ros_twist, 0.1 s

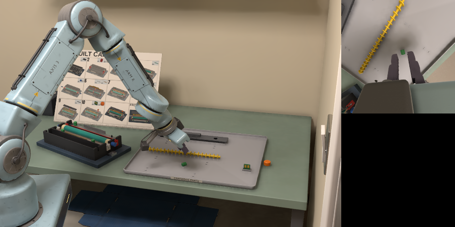R 522 316 853, 45 26 -85, 47 -88 -2, 19. Base. Camera 447 -1078 1529, 3 93 -37, 100 -4 -2

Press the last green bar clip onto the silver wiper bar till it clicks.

twist: {linear: {x: -0.001, y: -0.004, z: -0.039}, angular: {x: 0.03, y: -0.06, z: 0.13}}
gripper: {position: 0.019}
cmd_vel: {linear: {x: 0.000, y: 0.000}, angular: {z: 0.00}}
